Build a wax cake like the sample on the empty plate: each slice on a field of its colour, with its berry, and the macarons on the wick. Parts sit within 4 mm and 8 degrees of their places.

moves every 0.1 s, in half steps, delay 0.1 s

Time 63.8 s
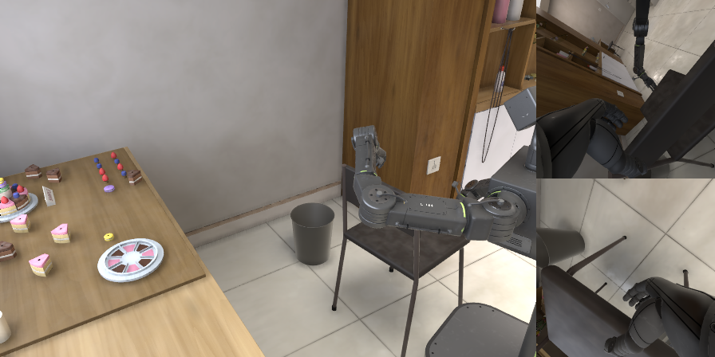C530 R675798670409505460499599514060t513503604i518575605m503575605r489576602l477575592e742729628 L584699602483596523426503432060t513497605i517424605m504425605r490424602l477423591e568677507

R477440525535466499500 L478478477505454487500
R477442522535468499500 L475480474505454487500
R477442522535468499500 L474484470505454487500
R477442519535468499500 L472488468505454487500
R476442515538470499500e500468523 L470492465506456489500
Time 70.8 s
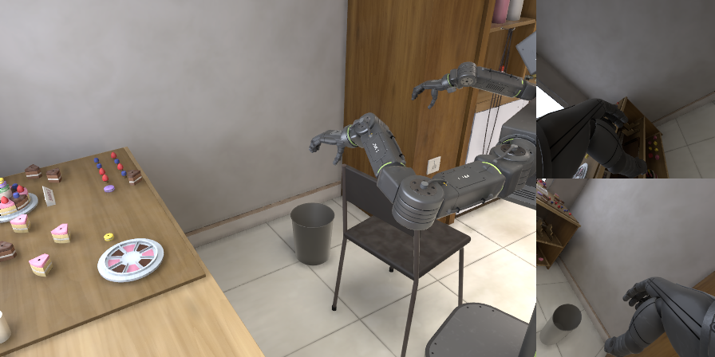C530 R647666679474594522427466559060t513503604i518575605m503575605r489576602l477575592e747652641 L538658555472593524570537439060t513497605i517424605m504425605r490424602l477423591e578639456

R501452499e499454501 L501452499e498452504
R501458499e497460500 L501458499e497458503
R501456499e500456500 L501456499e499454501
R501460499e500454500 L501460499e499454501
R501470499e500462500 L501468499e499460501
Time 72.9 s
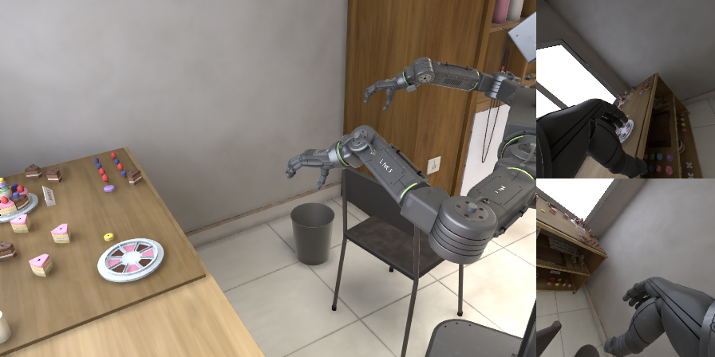C530 R587655638469594514413466536060t513503604i518575605m503575605r489576602l477575592e695639629 L518646489466593515584537461060t513497605i517424605m504425605r490424602l477423591e584625404

B498548569
B499542560
B499534550
B500525537
B500515522
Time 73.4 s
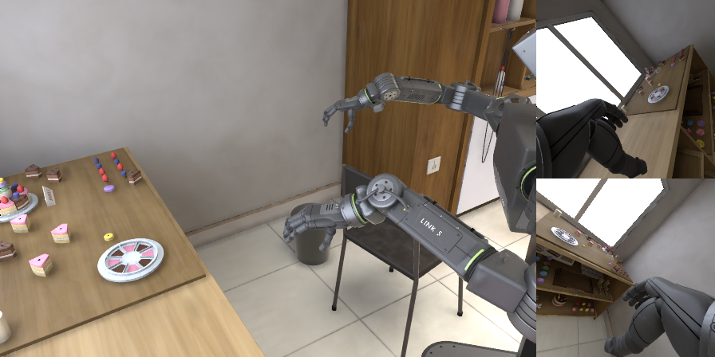C530 R546654588466594506407466514060t513503604i518575605m503575605r489576602l477575592e651639605 L516646426463593507591537483060t513497605i517424605m504425605r490424602l477423591e602625360

B501506509
B505500504
B513500505
B521501510
B529502514
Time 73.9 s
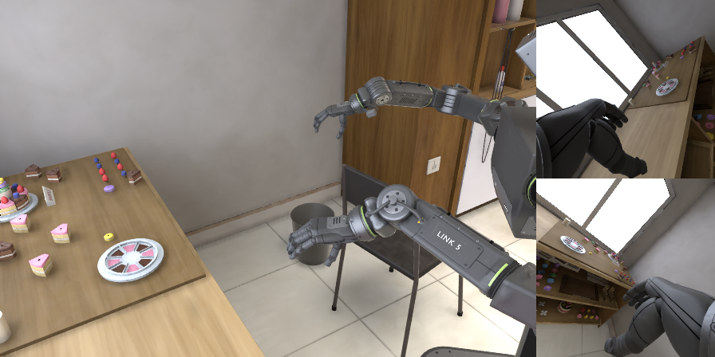C530 R540654583466594504407465511060t513503604i518575605m503575605r489576602l477575592e642640604 L515645420463593505592538487060t513497605i517424605m504425605r490424602l477423591e600625357

B536502519
B543503522
B549503524
B553503526
B557504529
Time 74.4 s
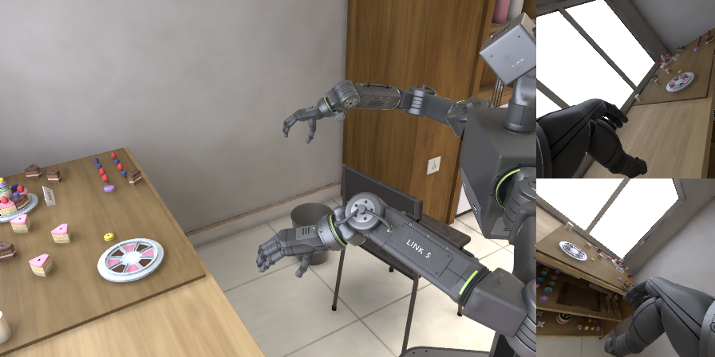C530 R510654576466594502406466504060t513503604i518575605m503575605r489576602l477575592e609640605 L497646411463593503593537494060t513497605i517424605m504425605r490424602l477423591e587625355

B560504531
B562504531
B562504531
B561505531
B560505531
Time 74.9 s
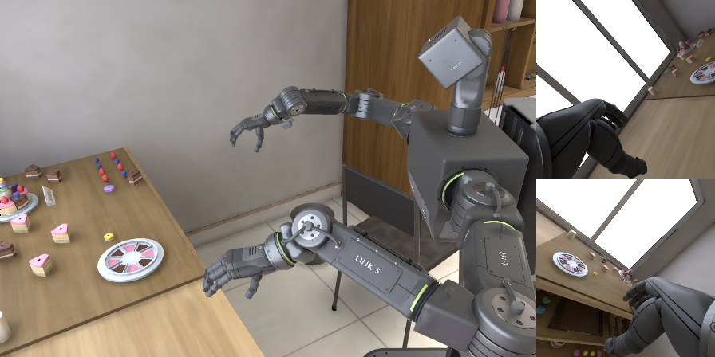C530 R468655561466594498406466493060t513503604i518575605m503575605r489576602l477575592e563639601 L474646396463593498593537504060t513497605i517424605m504425605r490424602l477423591e569625350

B557504529
B553503527
B548503524
B543503521
B536502518
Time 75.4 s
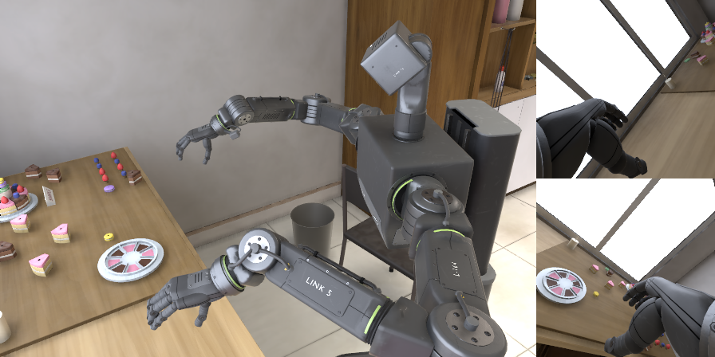C530 R432655544466594495407466484060t513503604i518575605m503575605r489576602l477575592e525639594 L454646381463593495592537513060t513497605i517424605m504425605r490424602l477423591e555625345

B529502515
B521501511
B513501507
B505499503
B502495504
